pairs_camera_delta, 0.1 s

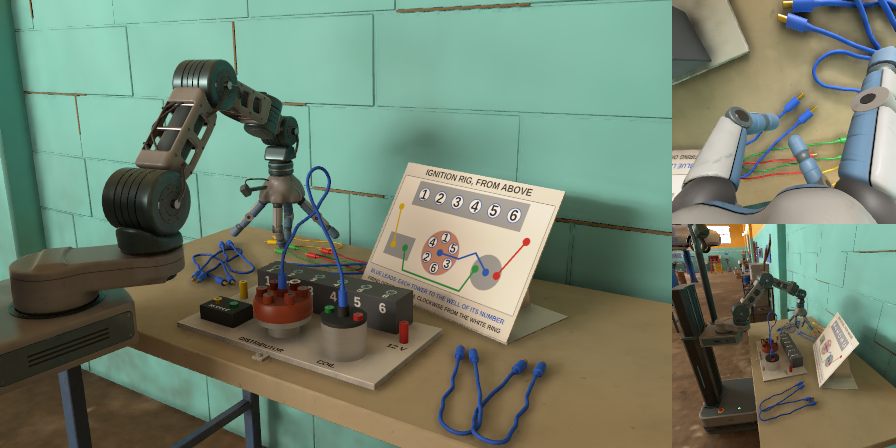R -125 36 1577, 3 96 26, 16 -26 95, 24, tips 0 -22 157, 124 0 138, 0 22 157, -124 0 138. Base. Camera 529, -2 -96 -27

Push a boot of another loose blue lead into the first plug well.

position x=-8 y=+17 z=+4 rotation rx=+0.2 ry=-0.3 rz=+0.0 grip=-1 index index_x=+0 index_y=+0 index_z=+0 middle middle_x=+0 middle_y=-1 middle_z=+0 ring ring_x=+0 ring_y=+0 ring_z=+0 | base forward=+0 left=+0 turn_left=+0.0
